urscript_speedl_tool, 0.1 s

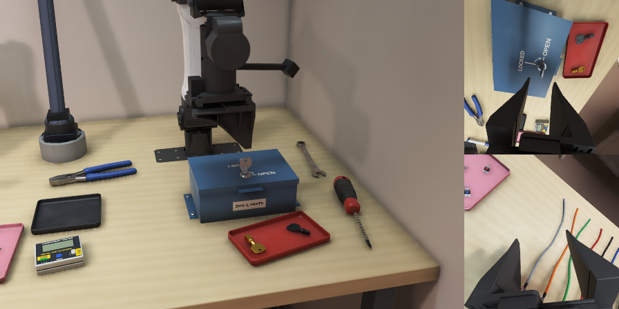R -610 374 658, 27 72 -64, -53 -45 -72, 75. L 21 341 784, 0 100 -5, 26 -5 -96, 37. Camera 1283, 0 43 90, 100 0 0

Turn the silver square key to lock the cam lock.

speedl(in_tool([0.000, 0.000, 0.000, 0.00, 0.00, 0.00]), a=5) # right
rq_move(0) # right
speedl(in_tool([0.006, 0.007, 0.024, 0.02, 0.04, 0.05]), a=5) # left
rq_move(157) # left
